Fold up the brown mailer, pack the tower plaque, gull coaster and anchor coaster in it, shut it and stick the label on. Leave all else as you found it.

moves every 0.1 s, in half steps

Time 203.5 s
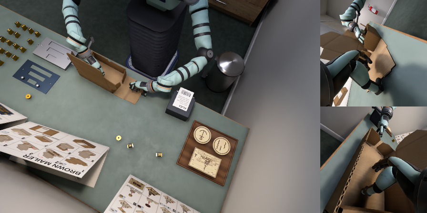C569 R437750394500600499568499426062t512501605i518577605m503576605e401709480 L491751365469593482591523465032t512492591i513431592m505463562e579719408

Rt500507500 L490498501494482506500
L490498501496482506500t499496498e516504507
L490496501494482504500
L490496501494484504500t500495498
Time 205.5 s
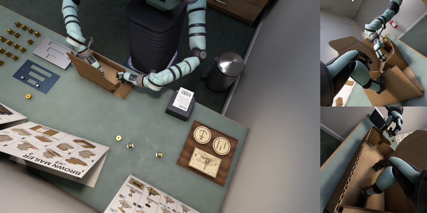C569 R437750394500600498568499427063t512502604i518577605m504578605e401709480 L473737374452587512584550479033t516492591i513431592m505463562e570719406

Rm499504501 L471516516
Rt502509501m499504501 L480514509t499501500
Rm499503501 L506498496t499501500
L531486482500500498500t498500500
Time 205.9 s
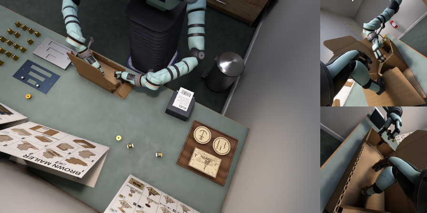C569 R437750394500600499568499427062t512502604i518577605m504578605e401709480 L472738375452587512584549479034t515493591i513431592m505463562e568720406

L555502483497502486500
L565530489493502472500t498499500
L542550494490502464500
Rt503510501 L512556497492502464500t499498500
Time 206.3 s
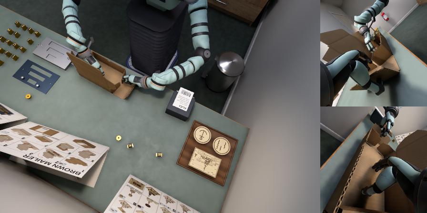C569 R437750394500600499568499427063t512502604i518577605m503577605e401709480 L483746373471595507592530476033t513493591i513431592m505463562e575716405

Rm500503502 L490550503495500472500
L482538507495500480500
Rm500502502 L484526507497500488500
Rt503506501i500499500m500501501 L486510505
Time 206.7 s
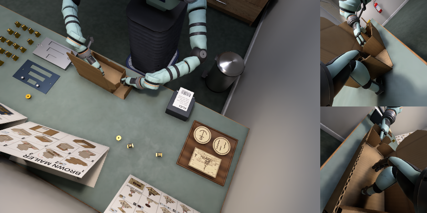C569 R437750394500600499568499427063t512502605i518577605m504577605e401709480 L481753374483599505595517475032t513491591i513431592m505463562e570715404

Rt501508500i500495500m500498500 L488504505
Rt501513500i499492500m500496500 L490502505
Rt501517500i499490500m500494500 L492502502
Rt501516500i500492500m500496500 L492500502
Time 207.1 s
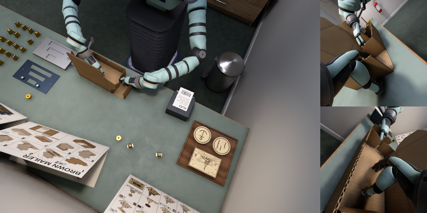C569 R437750394500600499568499427062t511500604i518575605m503576605e401709480 L480753375484599504595517475032t513492591i513431592m505463562e569715403

Rt501512500i500495500m500497500 L492492502
Rt502510501i500497501m500498501 L492484502500500502500
Rt501508501i500498501m500499501 L490476505500500504500t500498499
Rt501507501i500499501 L488470507
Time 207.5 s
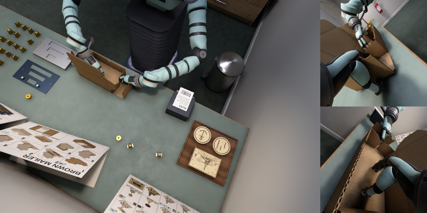C569 R437750394501600499568499427062t511500604i518574606m503575605e401709480 L479749375482598504595518475033t512492591i513431592m505463562e569714403

Rt501506500 L484466507502500504500
L480468509502500504500
Rt502507501i500499500 L479472511502500504500t501497499
Rt502506501m501500500 L480478509
